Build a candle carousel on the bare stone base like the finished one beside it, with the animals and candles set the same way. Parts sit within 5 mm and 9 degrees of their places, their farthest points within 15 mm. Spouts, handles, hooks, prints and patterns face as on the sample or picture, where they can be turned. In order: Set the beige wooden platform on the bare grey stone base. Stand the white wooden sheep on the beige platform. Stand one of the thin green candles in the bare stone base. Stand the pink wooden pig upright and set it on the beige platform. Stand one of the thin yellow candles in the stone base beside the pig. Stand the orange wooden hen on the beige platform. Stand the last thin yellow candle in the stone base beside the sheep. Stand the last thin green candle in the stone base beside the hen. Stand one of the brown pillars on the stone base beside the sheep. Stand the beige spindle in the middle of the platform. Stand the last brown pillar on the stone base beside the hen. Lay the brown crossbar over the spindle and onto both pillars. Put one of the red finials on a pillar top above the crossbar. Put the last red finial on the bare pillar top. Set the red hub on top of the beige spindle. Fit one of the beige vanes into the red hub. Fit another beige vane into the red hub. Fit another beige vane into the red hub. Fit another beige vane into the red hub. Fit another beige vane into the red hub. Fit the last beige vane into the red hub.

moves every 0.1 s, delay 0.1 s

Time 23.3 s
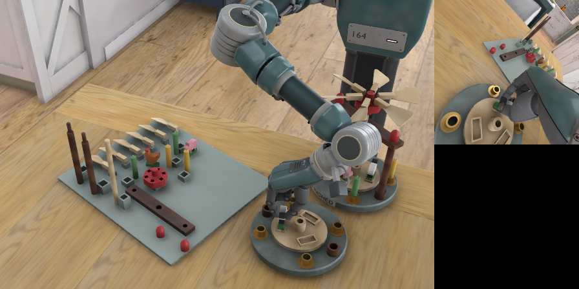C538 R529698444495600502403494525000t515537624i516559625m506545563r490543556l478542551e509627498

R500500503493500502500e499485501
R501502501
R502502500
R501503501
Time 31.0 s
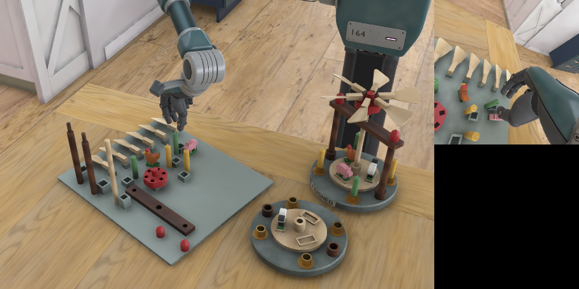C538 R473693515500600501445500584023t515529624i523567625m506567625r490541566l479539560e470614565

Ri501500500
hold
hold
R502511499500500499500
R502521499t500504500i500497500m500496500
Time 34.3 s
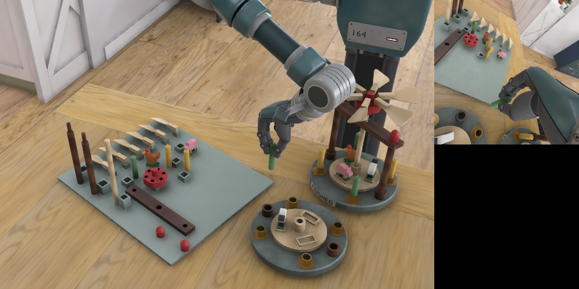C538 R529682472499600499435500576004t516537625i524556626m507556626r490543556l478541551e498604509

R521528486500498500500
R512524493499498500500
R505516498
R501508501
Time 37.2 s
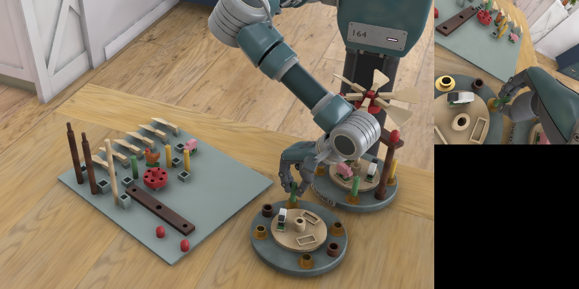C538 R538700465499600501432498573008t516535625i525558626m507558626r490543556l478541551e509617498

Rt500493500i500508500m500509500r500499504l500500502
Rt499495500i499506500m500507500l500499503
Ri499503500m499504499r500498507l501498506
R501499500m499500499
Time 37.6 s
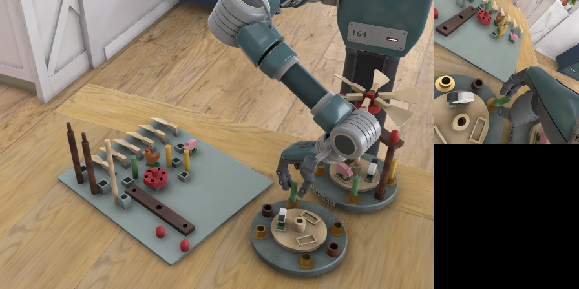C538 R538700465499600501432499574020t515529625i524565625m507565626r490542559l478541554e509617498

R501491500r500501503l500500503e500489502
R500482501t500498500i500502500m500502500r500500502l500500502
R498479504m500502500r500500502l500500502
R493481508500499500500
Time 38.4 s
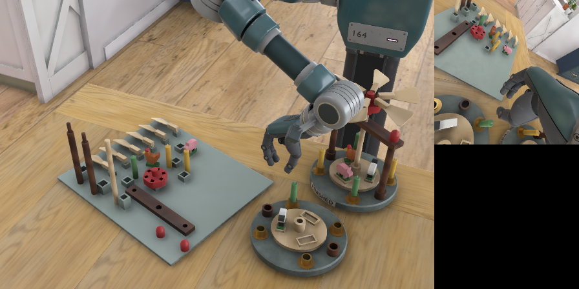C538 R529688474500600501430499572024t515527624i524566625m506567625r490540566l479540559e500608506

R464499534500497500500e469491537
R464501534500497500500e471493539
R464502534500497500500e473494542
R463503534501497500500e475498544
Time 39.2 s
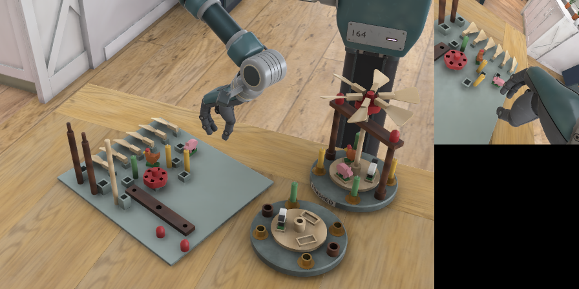C538 R496690503501600500424500565024t515527624i524566625m506567625r490540566l479540559e476606542

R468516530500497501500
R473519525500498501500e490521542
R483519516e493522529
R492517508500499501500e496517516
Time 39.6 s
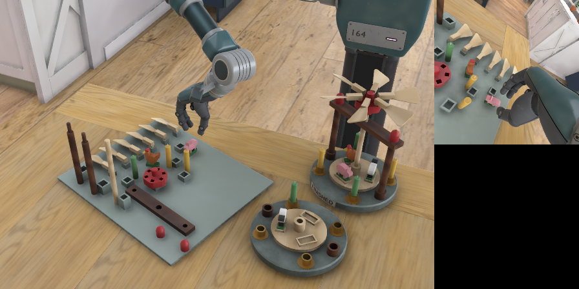C538 R483697516501600501422501562024t515527624i524566625m506567625r490540566l479540559e470613562

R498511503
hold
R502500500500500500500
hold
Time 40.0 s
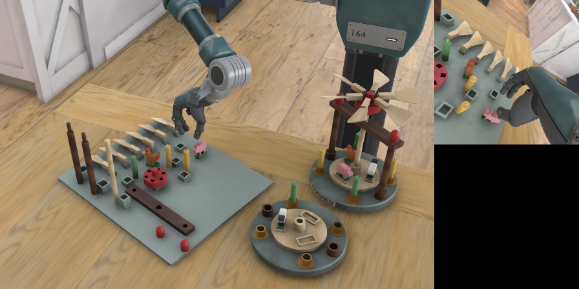C538 R481700517500600501421500562024t515527624i524566625m506567625r490540566l479540559e469617565

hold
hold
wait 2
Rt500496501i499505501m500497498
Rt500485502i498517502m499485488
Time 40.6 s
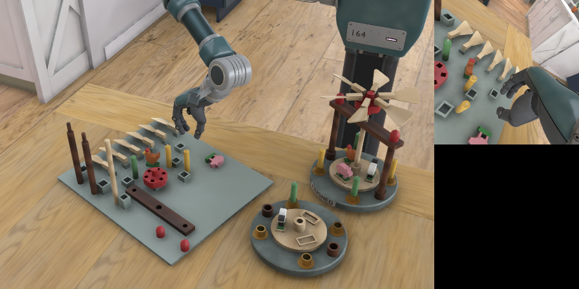C538 R481700517501600501421500562024t515527624i524566625m506567625r490540566l479540559e469617565

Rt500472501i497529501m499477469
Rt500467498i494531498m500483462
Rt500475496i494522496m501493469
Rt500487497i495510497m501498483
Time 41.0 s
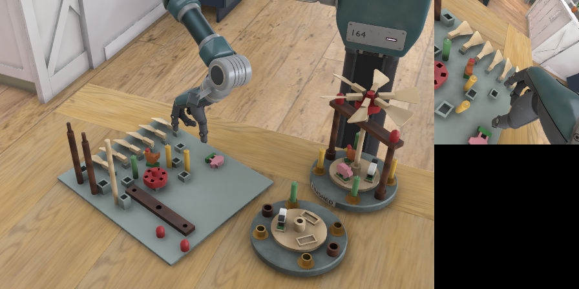C538 R481700517501600501421500562054t515501626i520596627m505544594r490540566l479540559e469617565

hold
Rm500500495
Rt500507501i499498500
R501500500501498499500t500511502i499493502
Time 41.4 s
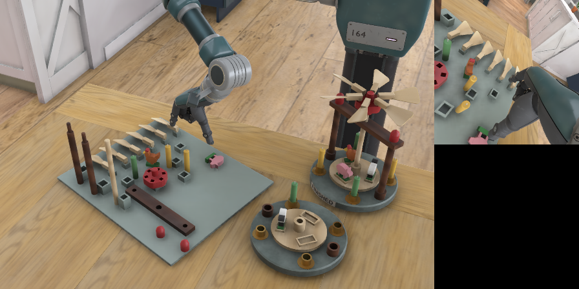C538 R481700517501600501421500562071t515488623i515606624m506543577r490540566l479540559e469617565

R501499500502496499500t500513501i500488501
R502498499502495499500t500512500i500485501
R503498499503494498500t500510500i500489500
R503498498503493498500t500511500i500489500
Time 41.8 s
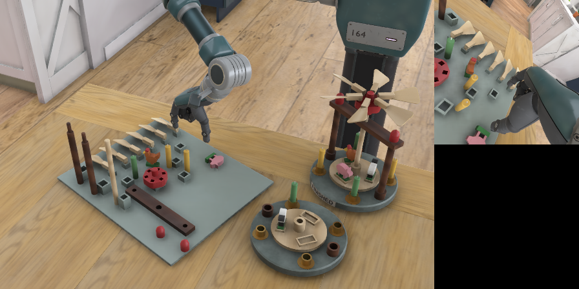C538 R482700516502600503418500558050t515502625i515592626m506543575r490540566l479540559e469617565

R504499497503493498500t500504500i500497500m500500499
R505499497504492498500t500508500i500493500m500500497r500500498l500500499
R505499497505491497500t500502500i500497500m500500499r499500500l500499500
R505499497506490497500t500503500i500495500r499500500
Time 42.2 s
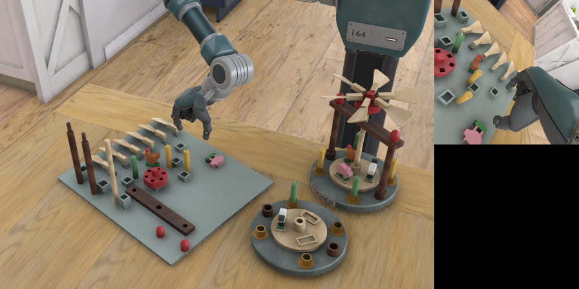C538 R483699516505599509412500548037t515512625i515583626m506543574r490540566l478540559e469616564

R505500496506489498500t500499500i500499500m500500501r500500501
R506500495506488498500m500500501
R507500495507487497500i500501500
R508501494508485497500
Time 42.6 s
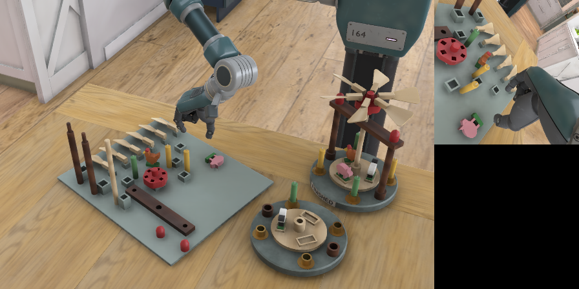C538 R485699514507598519406500533033t515513625i515579626m506543574r490540566l478539559e470615560

R508501494509484498500
R509501494509484499500
R509501495509484499500
R509502495509484500500e506493481
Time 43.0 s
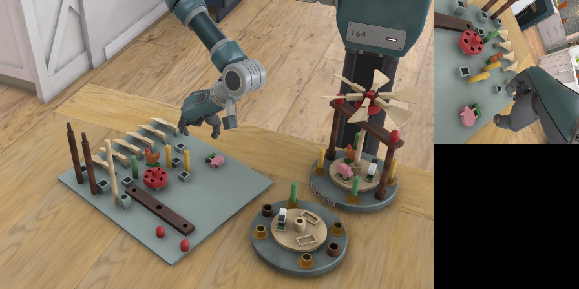C538 R488698512504594533401501510034t515513625i515580626m506543574r490540566l478539559e471614553

R509502495509485501500
R509502494509485501500
R509503494509484501500
R509503494509484502500
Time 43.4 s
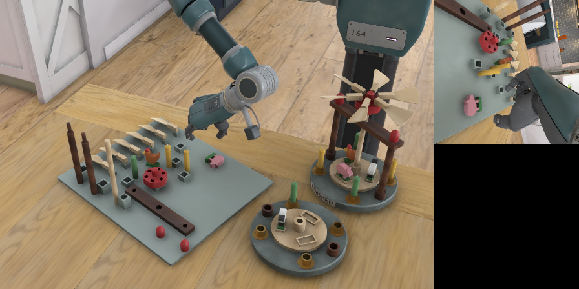C538 R491699510495589546401501487034t515513625i515580626m506543574r490540566l478539559e474612544

R510503495509484502500
R510503496509485503500
R509504496508486503500
R508504496507487503500
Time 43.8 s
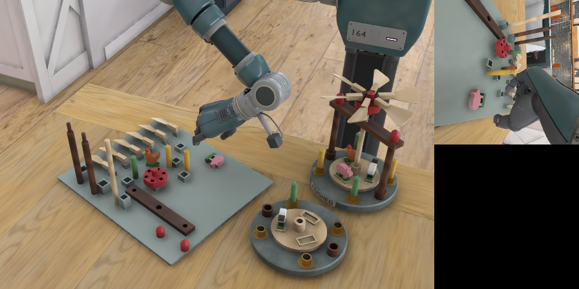C538 R494700508480581555407501463034t515513625i515580626m506543574r490540566l478539559e477612535

R507504497506487504500
R507504498505488504500
R507504498505490503500
R506504498505491503500
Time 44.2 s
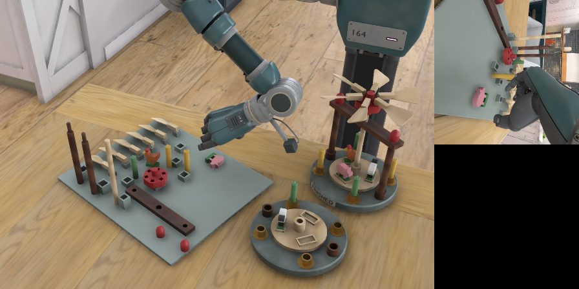C538 R496701506465574557416501446034t515513625i515580626m506543574r490540566l478539559e481612527

R505504499504491503500
R504504499503492503500
R504504500503493503500
R503504500503493503500
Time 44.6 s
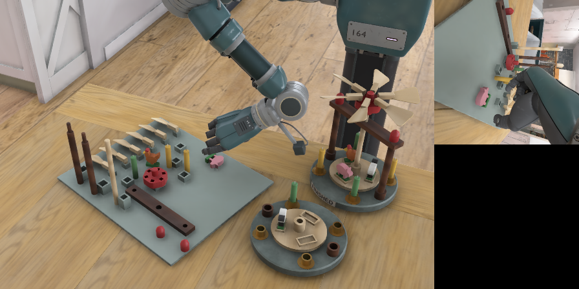C538 R497702505454569556424502435034t515513625i515580626m506543574r490540566l478539559e484613522

R503505500503494502500
R502505500502495502500
R502505500501496502500
R502504500
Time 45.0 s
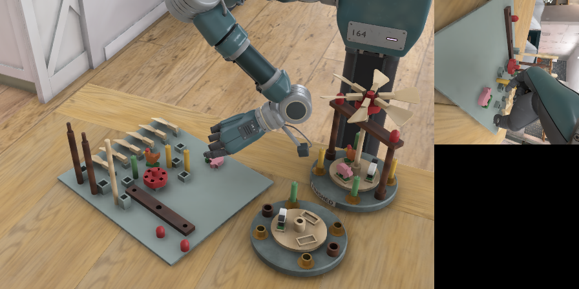C538 R497704505446565554430502429034t515513625i515580626m506543574r490540566l478539559e487615519

hold
hold
hold
R501507501
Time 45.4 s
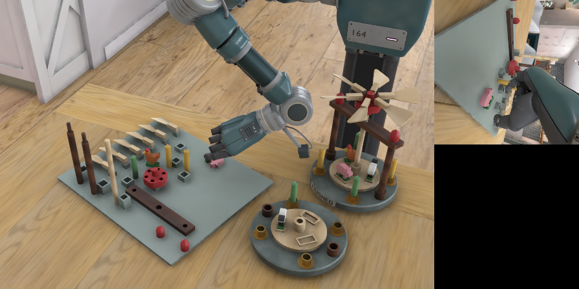C538 R498705505445564554431502427034t515513625i515580626m506543574r490540566l478539559e487615518

R501514501
R501516501
R501514500
R501513500
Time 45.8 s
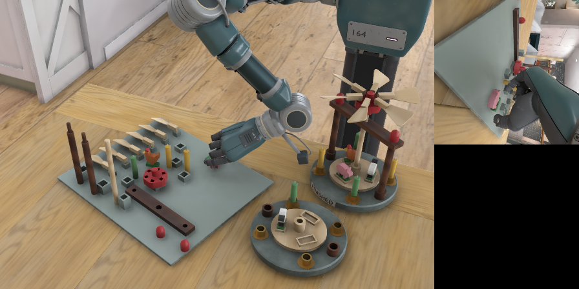C538 R498710505445564554431502427034t515513625i515580626m506543574r490540566l478539559e488619516

R501511500
R501507501
hold
hold
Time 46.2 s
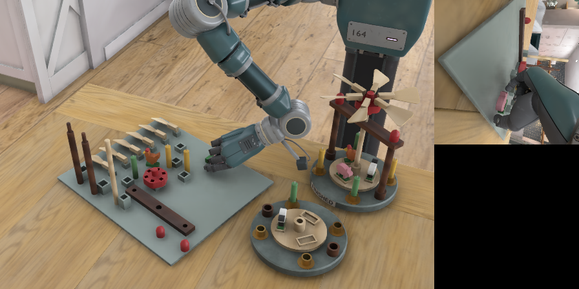C538 R497714505445564554431502427034t515513625i515580626m506543574r490540566l478539559e489622515

Rt500503500i500497500
Rt500505500i500495500
Rt500505500i500495500
Rt500505500i500494500
Rt500505500i500494500
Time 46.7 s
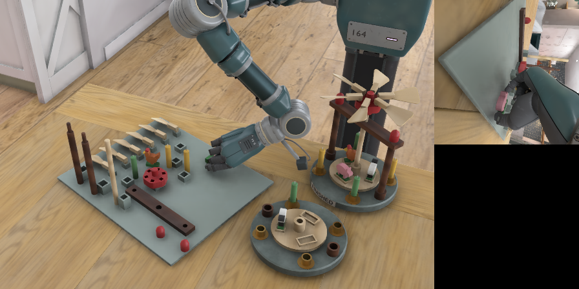C538 R497714505445564554431502427027t515517625i515575626m506543574r490540566l478539559e489622515

Rt500505500i500494500
Rt500502499i500497499
Rt501506498i501493498m500500498r500500499l501501499
Rt501511498i502489498m500500497r500500497l501501497
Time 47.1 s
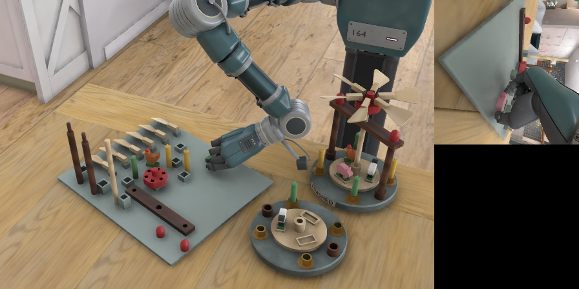C538 R497714505445564554431502427024t515519625i515573626m506543574r490540566l478539559e489622515

Rt500512498i501489498m500500497
Rt500512498i501489498m500500497r500500497l501500497
Ri501488498m500500497r500500497
Rt501511498m500500497l500500498
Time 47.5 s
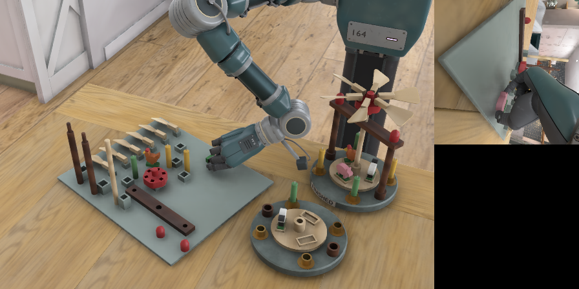C538 R497714505445564554431502427022t515520624i515572625m506543570r490540562l479540556e489622515

Rm500500497r500500497l500500498
Rt501509499i501490498m500500497l500500498
Rt500506500i500494499m500500497r500501497l500501498
Rt500505500i500495499m500501498r500501499
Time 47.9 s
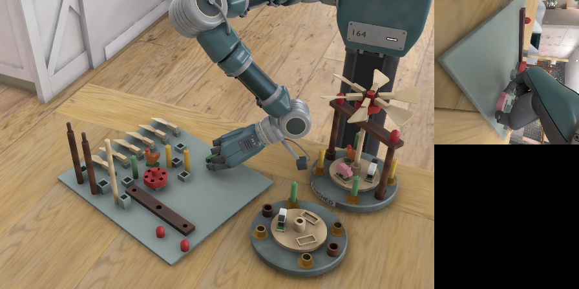C538 R497714505445564554431502427023t515520624i515572626m506543566r490540559l479540553e489622515

R501499500m500501500r500502500l500501500
R501489500
R501479501m500500502l500500501
R501478501495500495500
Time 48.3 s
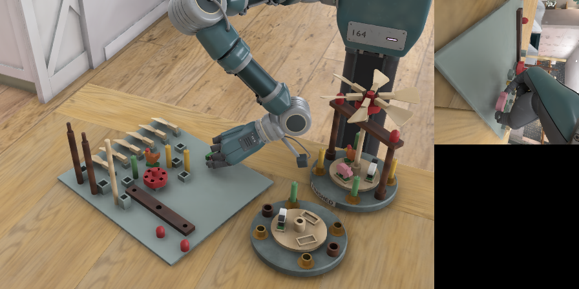C538 R497710505445564553431501427024t515519625i515572625m506544565r490542559l478541553e488620516

R501483501491500491500
R501487500489500489500
R502489499488500489500e478491540
R504490498488500489500e477500544
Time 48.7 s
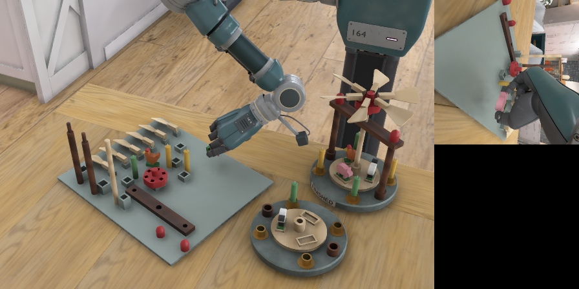C538 R498704504455577544431501427024t515519625i515572625m506544567r490542559l478541553e482612526

R504491498488500488500e479505547
R505491497488500488500e481507547
R506492496488500488500e484513547
R507494495487499488500e487516547
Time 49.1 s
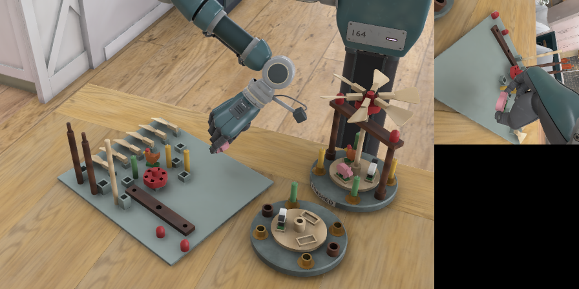C538 R500700503470591529431500427024t515519625i515572625m506544567r490542559l478541553e473614544

R507496495487499487500e490518548
R507497494486500487500t500506499i501494499e493513544
R508498494486500487500t500507499e495508541
R509500494486499486500i501493499m500500499
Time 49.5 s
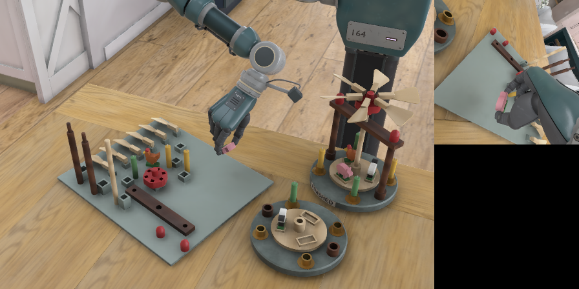C538 R503698499488599509432498427024t515519625i515572625m506544567r490542559l478541553e469621563

R508502494486499486500r499500499l500500499
R508503494486499487500t501508499i501492499m500500498
R508504495487499487500t501509498i501491498r500501498l500501499
R507506495487499487500t501510498m500501498l500501499
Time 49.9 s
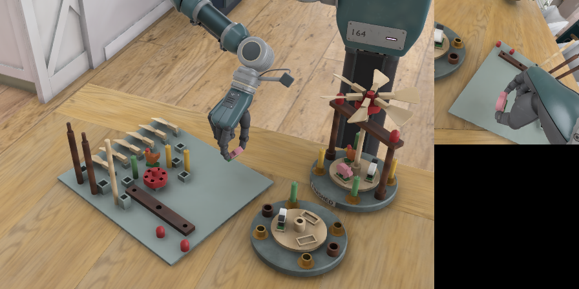C538 R508699495508599488432497426023t515520625i515572626m506544565r490542558l478541553e469625577

R505507495488500488500i501490498
R505507497490500490500t500510498r500501499
R504506498492499493500t500506499i501493499m500500499
R503505499495499495500t500504499i501495499m500499501r500500501
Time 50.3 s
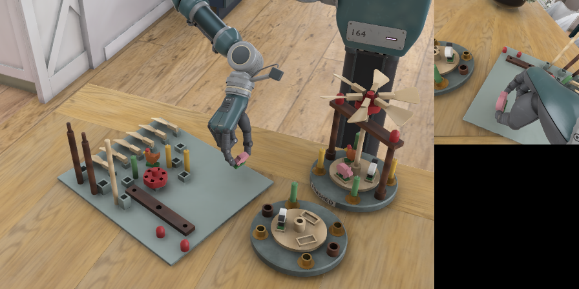C538 R510701493524593473432496426023t515520624i515572625m506545564r490543557l478542552e470628586

Rm500499502r500499502l501499501
Rt500505499
Rm500500502l501499502
hold
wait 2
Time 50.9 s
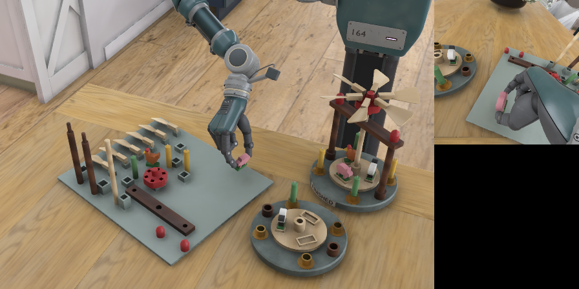C538 R510702493527591470433496426024t515519624i515572625m506544566r490542559l479540554e470629588

R501501500500501500500
Re502508510
Re504515515
R501501502e504510512
Re504510511
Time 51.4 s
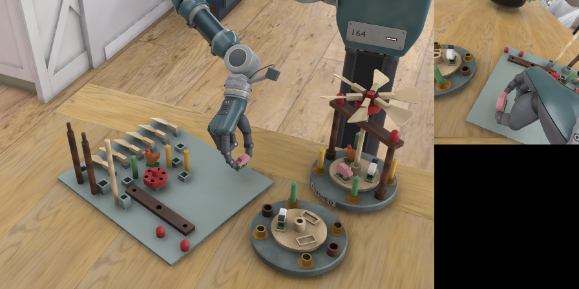C538 R510702493527591470432496427024t515519624i515572625m506544566r490542559l479540554e471631589

Re504511512
Re507520514
Re506518513
R500501501e506514512
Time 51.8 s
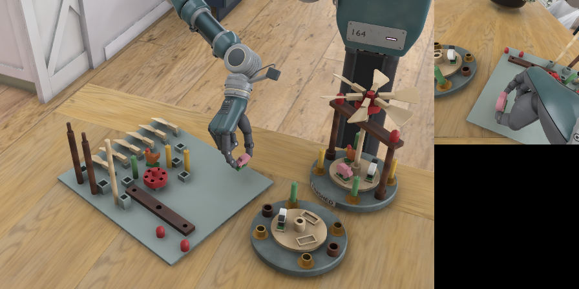C538 R511702493527592471433496426024t515519624i515572625m506544566r490542559l479540554e472637593

Re505510511
Re504507507
Re503506506
Re504508507
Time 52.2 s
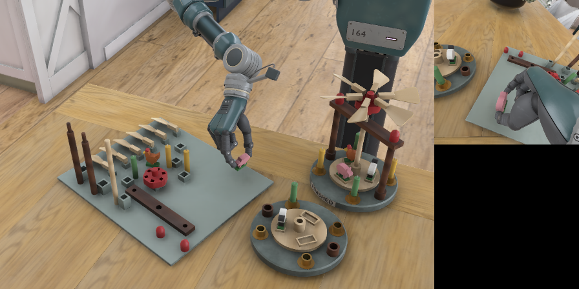C538 R510702493527592471433496426024t515519624i515572625m506544566r490542559l479540554e475644596

Re505510507
R501500501e506511508
Re508514509
Re510518509
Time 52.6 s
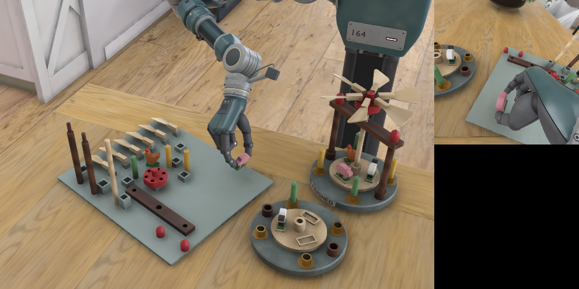C538 R510702493527592471433496426024t515519624i515572625m506544566r490542559l479540554e477650599

R501501500e512522509
Re515526509
Re518529508
R501501500e521531507
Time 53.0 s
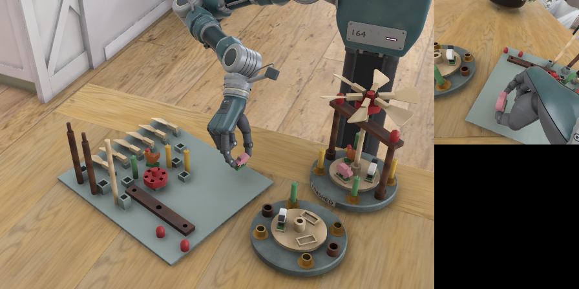C538 R510702493527592470433496426024t515519624i515572625m506544566r490542559l479540554e483661603

Re524532505
Re526533503
R501501501t501506500r500499501e529533501
R502504500497500497500e526524506
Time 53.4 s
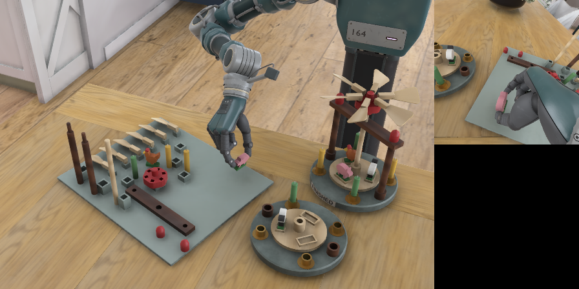C538 R510702493527592470433496426024t515519624i515572625m506544566r490542559l479540554e494676605

R503508499492500493500e520510514
R502509499491500491500e514501517
R501508500492500492500e510498515
R501507500494500494500e507498511
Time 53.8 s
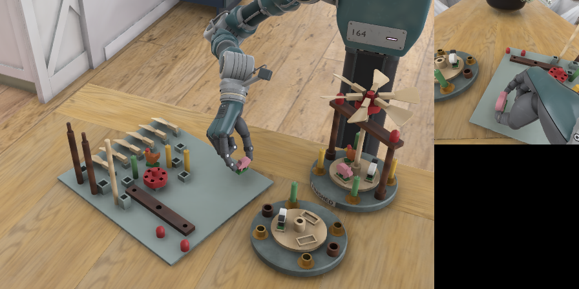C538 R511704492536585462433495426024t516520625i515572625m506544566r490541560l479540554e504683609

R501506500495500495500e505498509
R501506500496499496500e504497507
R500508500497500497500e503498506
R500506500498500499500e501498504
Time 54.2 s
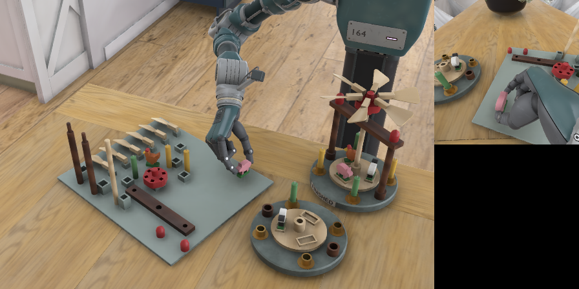C538 R511706492542579456433495426024t516520625i515572625m506544566r490541560l479540554e507683613

hold
R501501500
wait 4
R501501499
hold
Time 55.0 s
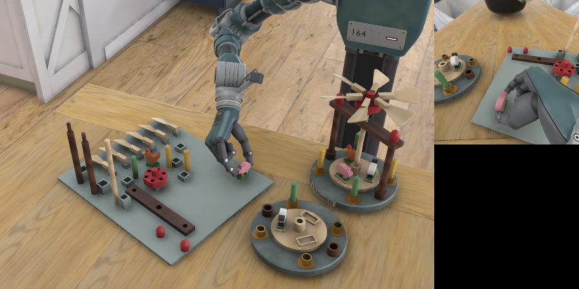C538 R511708492543578455433495426024t516520625i515572625m506544566r490541560l479540554e508683614

hold
R501503499501499499500
R501505499501498498500
R500506499
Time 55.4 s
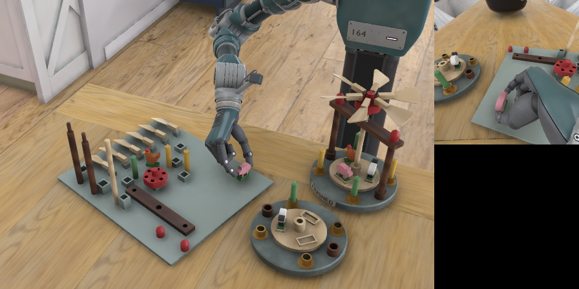C538 R511708492544578456433496426024t516520625i515572625m506544566r490541560l479540554e508683614

R501506500
R502505500
hold
hold
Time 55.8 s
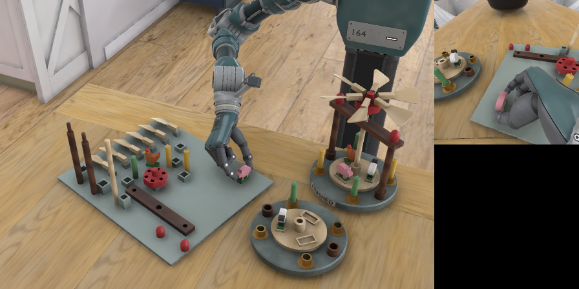C538 R511710491545578457434497425023t516520625i515572625m506544566r490541560l479540554e507682614

Rt500504499i500496499
Rt500501500i500499500
Rt500499500i500501500
Rt500499500i500501500
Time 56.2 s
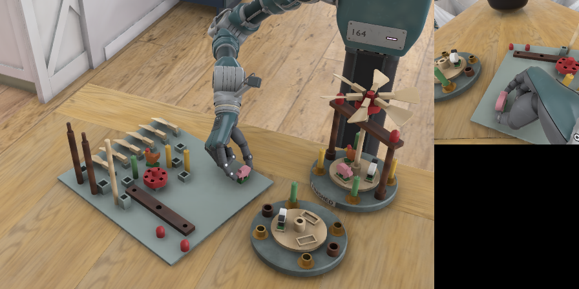C538 R511710491545578457434497425024t516519625i515573625m506544566r490541560l479540554e507683614

Rt500498500i500502500
Rt500497500i500502500
Rt500495500i500505500m500500501r500500501l500500501
Rm500499504r500500502l500500502
Rm500500505r500500503
Rm500500505r500500503l500500502
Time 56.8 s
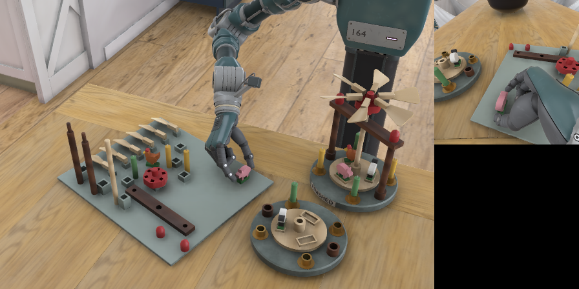C538 R511710491545578457434497425032t516514625i515578625m506544568r490541561l479540555e507683614

Ri500501500m500500504
Rr500500502l500500502
hold
Rr500500502
Rr500499501l500499501
